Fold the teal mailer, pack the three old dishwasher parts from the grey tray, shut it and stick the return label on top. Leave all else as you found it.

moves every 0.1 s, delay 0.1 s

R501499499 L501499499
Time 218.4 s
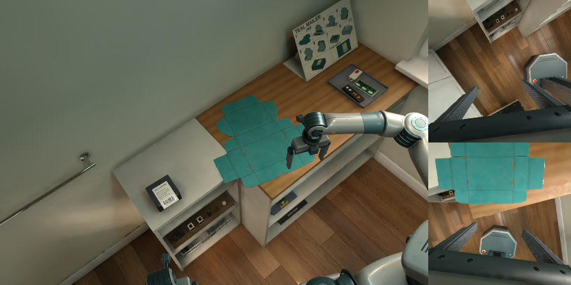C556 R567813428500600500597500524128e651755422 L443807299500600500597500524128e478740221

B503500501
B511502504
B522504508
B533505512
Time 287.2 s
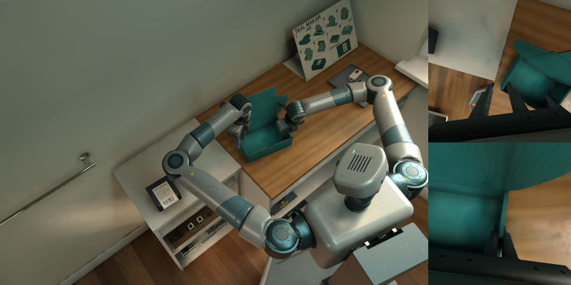C556 R556860498491598520592500538010e644777488 L500822462506600499532499595040e441765396

R485501538 L488479506493436471500e476520462
R488501532 L487480510489437471500e482518469
R491503523 L486480515484438470500
R496506514 L485480520479440470500
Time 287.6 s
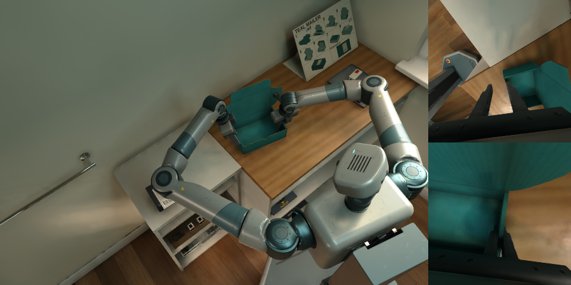C556 R551860510491598520592500538010e640777488 L496816465536593507462508592040e434770385

R498509507 L484480523475441469500
R500512503 L483480526473443469500
R501514502 L483480528470444468500
L483482530467447468500
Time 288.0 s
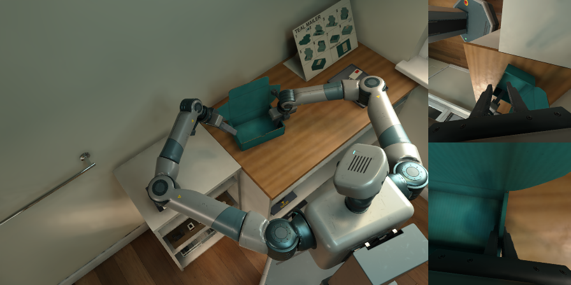C556 R551860512491598520592500538009e639778488 L491809472559579514424549543040e432773381

L484484531463450466500
L485485532460454465500e505506510
L487487533457459463500e509507518
L488488534455464461500
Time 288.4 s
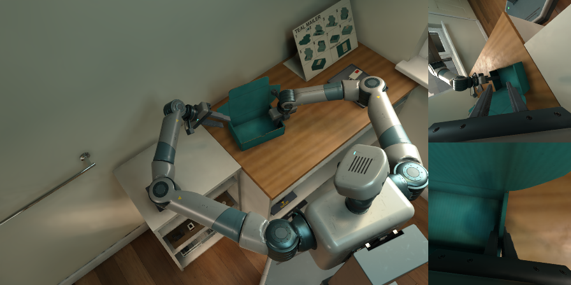C556 R550860512491598520592500538009e639778488 L486804481576561522444579475040e433775384

L489489534454467459500
L490489535453468457500
L493491537452471456500
L498493542452474455500
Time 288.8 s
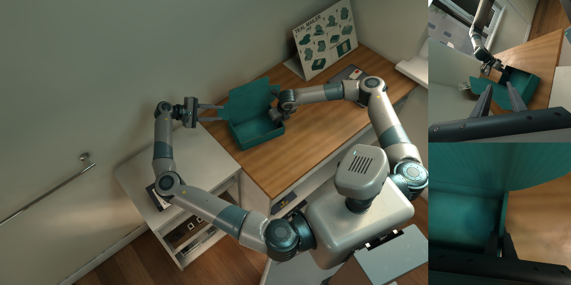C556 R550860512491598520592500538009e639778488 L482800492589536528498564423040e438780391

L511495548456480456500
L527498552462487459500
L539500549472492467500
L544501539484496480500
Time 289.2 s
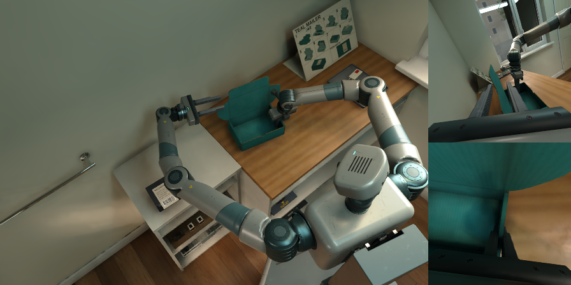C556 R550860512491598520592500538009e639778488 L487799507593508536535511407040e448789403

L536501525
L522499513498499497500
L510500505
hold
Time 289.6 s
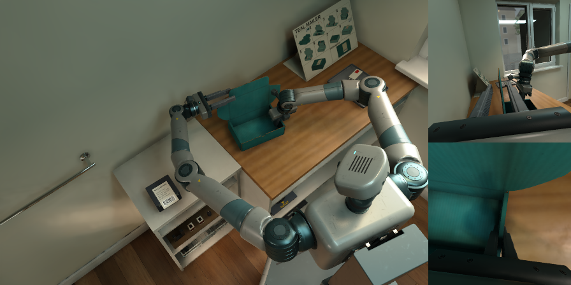C556 R550860512491598520592500538009e639778488 L497799515592500538538498408040e452791407

hold
hold
L500500501500500500460
hold
